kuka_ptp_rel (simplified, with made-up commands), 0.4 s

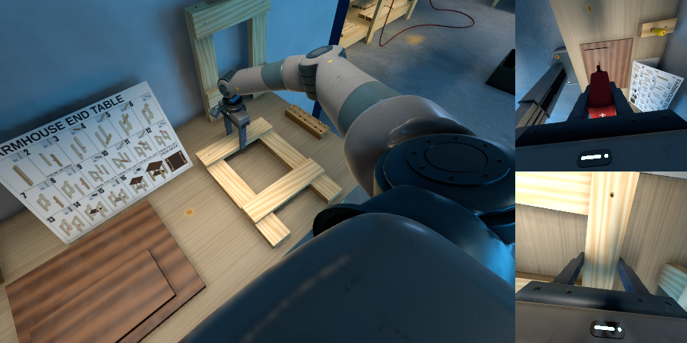R joints 68 43 -97 57 -92 62 -72, 679 -455 48, 0 1 -100, 100 -5 0, 77. L joints 107 76 -85 113 117 -97 -48, 469 393 510, 0 -31 -95, 100 0 0, 42. Torso joints 804. Base. Head -42 54. Camera 110 -49 799, 43 -39 -81, -68 -74 0

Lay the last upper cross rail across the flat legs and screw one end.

R: PTP_REL {A1 0.00, A2 -0.13, A3 -0.07, A4 -0.12, A5 -0.06, A6 0.08, A7 0.08}
R: GRIP(93.5)
L: GRIP(31.6)
